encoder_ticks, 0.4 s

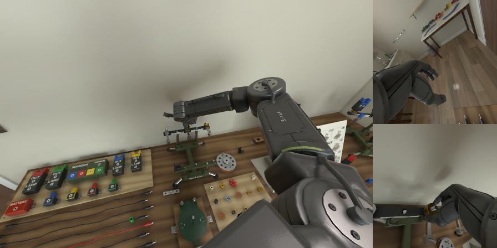R joints 93 46 -117 93 53 -75 111, 580 -315 1022, 0 0 -100, 61 -79 0, 12, tips 11 22 104, 13 56 105, 5 37 53, -8 34 48, -18 34 43. L joints 108 71 -126 61 66 -74 91, 470 685 1109, -1 0 -100, 8 -100 0, 44, tips 12 -11 105, 20 -67 105, 6 -68 105, -8 -34 55, -18 -33 50. Torso joints 864. Base. Head -30 43. Camera 126 -41 1540, 63 -37 -68, -51 -86 0
3102,2576,720,3101,2645,1199,3315,12,11,22,104,13,56,105,5,37,53,-8,34,48,-18,34,43,3282,2854,611,2742,2802,1202,3081,44,12,-11,105,20,-67,105,6,-68,105,-8,-34,55,-18,-33,50,864,0,0,2048,1702,2538

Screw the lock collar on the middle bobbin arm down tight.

3103,2568,722,3093,2655,1186,3323,0,15,32,102,14,46,103,5,38,52,-8,35,47,-18,34,43,3281,2854,612,2740,2803,1203,3080,44,12,-11,105,20,-67,105,6,-68,105,-8,-34,55,-18,-33,50,864,0,0,2048,1703,2538
